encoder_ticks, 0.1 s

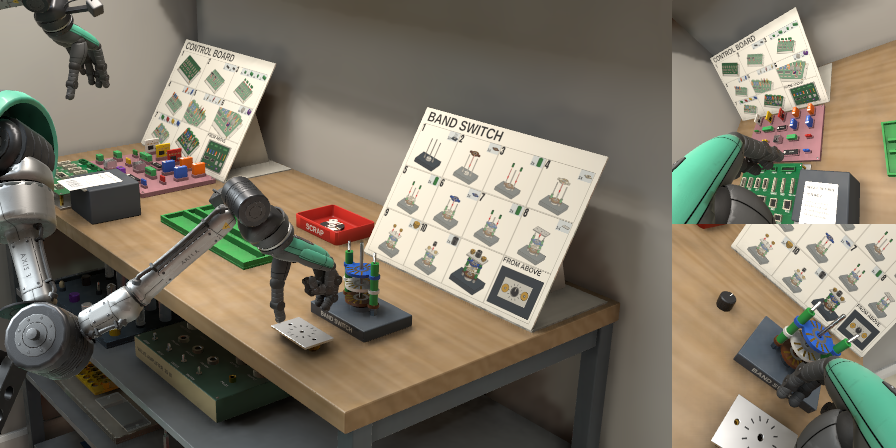R joints -26 23 85 118 58 -90 -13, 164 -638 900, 0 -1 -100, 83 -56 0, 64, tips 15 7 125, 24 86 126, 6 86 126, -10 40 66, -21 39 60. L joints 121 13 -81 90 -105 95 -105, 506 -67 1127, 0 0 -100, -100 0 0, 96, tips 15 12 123, 21 -106 124, 4 -106 125, -13 -107 122, -28 -104 102. Torso joints 210. Base. Camera -1091 -1107 1525, 89 30 -34, 32 -95 1
1750,2315,3017,3393,2711,1021,1898,64,15,7,125,24,86,126,6,86,126,-10,40,66,-21,39,60,3425,2194,1128,3070,851,3134,855,96,15,12,123,21,-106,124,4,-106,125,-13,-107,122,-28,-104,102,210,0,0,2048

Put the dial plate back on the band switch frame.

1755,2287,2991,3387,2693,1055,1881,64,15,7,125,24,86,126,6,87,126,-10,41,66,-21,39,60,3425,2193,1128,3070,851,3134,855,96,15,12,123,21,-106,124,4,-106,125,-13,-107,122,-28,-104,102,210,0,0,2048
